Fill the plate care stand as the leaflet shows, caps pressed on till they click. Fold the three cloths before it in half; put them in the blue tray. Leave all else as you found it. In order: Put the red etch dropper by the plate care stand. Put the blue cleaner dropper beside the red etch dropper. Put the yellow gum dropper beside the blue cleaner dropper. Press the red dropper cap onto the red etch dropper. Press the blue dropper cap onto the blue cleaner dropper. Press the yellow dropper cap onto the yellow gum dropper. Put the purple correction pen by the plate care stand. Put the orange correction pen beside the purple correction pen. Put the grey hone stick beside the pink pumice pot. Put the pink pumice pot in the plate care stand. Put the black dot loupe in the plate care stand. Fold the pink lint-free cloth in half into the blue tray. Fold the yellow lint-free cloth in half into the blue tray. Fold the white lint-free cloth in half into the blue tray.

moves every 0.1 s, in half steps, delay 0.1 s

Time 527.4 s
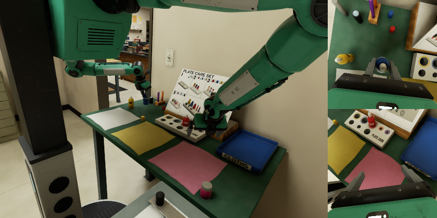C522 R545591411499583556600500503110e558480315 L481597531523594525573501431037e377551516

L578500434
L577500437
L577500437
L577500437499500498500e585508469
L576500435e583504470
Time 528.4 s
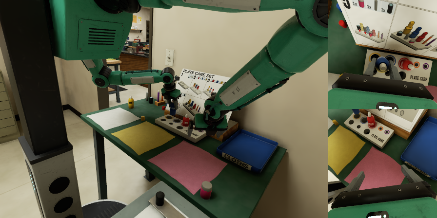C522 R546591411499583556600500503110e558480315 L524600497523594525573500432037e420556496

L515524485
L508518490
L502510495
hold
hold
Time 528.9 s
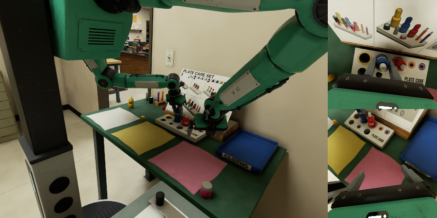C522 R546591411499583556600500503110e558480315 L528605493523594525573500432037e423556494

hold
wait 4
L496502502
L497508503
L496512502
L497512499
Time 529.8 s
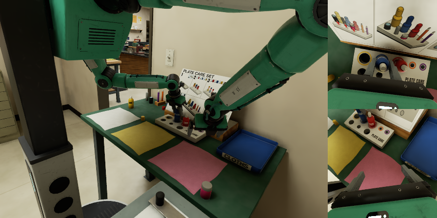C522 R546591411498583556600500503110e558480315 L528606494523594525573500432037e423556494

L497514499
L497518499
L497520499
L497518499
L498516501
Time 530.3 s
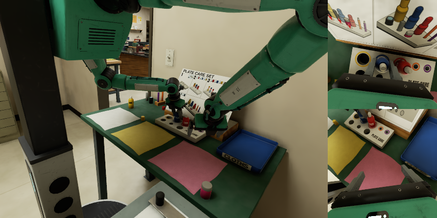C522 R546591411499583556600500503110e558480315 L528612494523594525573500432037e422557492

L498512501
L497506499
hold
hold
L497502499
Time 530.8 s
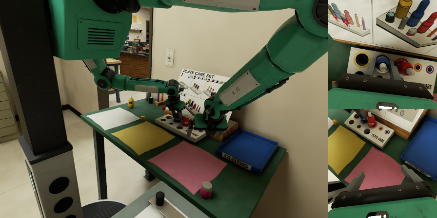C522 R545591411499583556600500503110e558480315 L528613494524594525573500432037e423557492

L496498500498500501513
hold
L497496499
hold
hold
